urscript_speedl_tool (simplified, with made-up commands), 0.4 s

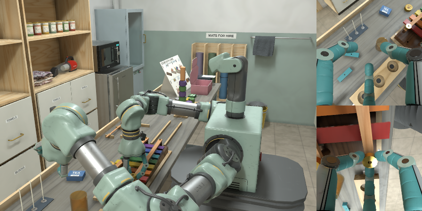R -95 572 978, 0 100 0, 60 0 -80, 20, tips 0 -18 145, 16 10 146, -15 10 146. L -277 394 768, -33 67 66, 62 -37 69, 46, tips 0 31 146, 27 -16 146, -26 -15 147. Base. Camera 665, 0 30 95, 100 1 0

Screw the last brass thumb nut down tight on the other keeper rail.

right: speedl(in_tool([0.001, 0.001, 0.000, -0.01, 0.00, 2.07]), a=5)
right: rq_move(245)
right: set_thumb([0.000, 0.000, 0.000])
right: set_index([0.000, 0.000, 0.000])
right: set_middle([0.000, 0.000, 0.000])
left: speedl(in_tool([0.000, 0.000, 0.000, 0.00, 0.00, 0.00]), a=5)
left: rq_move(173)
left: set_thumb([0.000, 0.000, 0.000])
left: set_index([0.000, 0.000, 0.000])
left: set_middle([0.000, 0.000, 0.000])
set_base([0.000, 0.000, 0.000])
